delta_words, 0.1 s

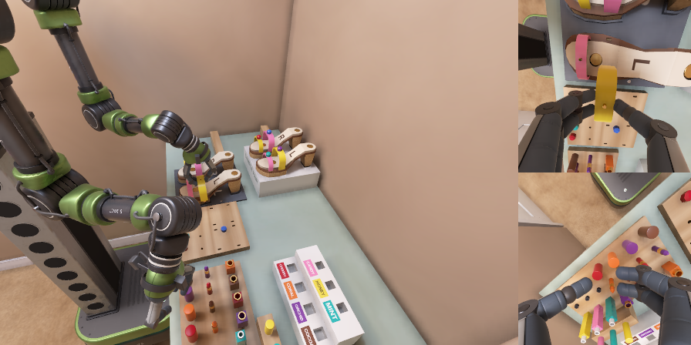R -163 591 236, 0 100 1, 32 0 95, 28, tips 0 -24 129, 12 22 130, -12 22 131. L -182 598 659, 1 100 0, 96 -1 28, 21, tips 0 19 144, 12 -19 146, -12 -19 146. Base. Camera 1539, 3 64 77, 100 -5 0

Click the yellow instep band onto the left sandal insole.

R right 0t500500500i500500500m500500500 L left 14 down 5 away 44 tipaway 0 close 15t500485494i500511496m500512495 B500500500
